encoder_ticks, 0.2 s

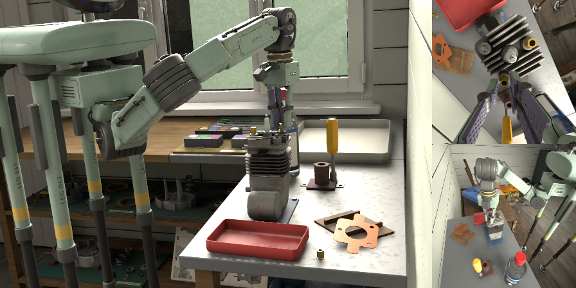R joints 22 116 -69 104 121 -102 10, 560 262 236, 0 0 -100, -99 16 0, 20. Torso joints 615. Base. Camera 1313 -813 536, -65 71 -26, 75 66 -8
2293,3365,1268,3230,3422,882,2159,20,615,0,0,2048

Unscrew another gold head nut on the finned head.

2296,3372,1263,3227,3427,888,2477,20,613,0,0,2048
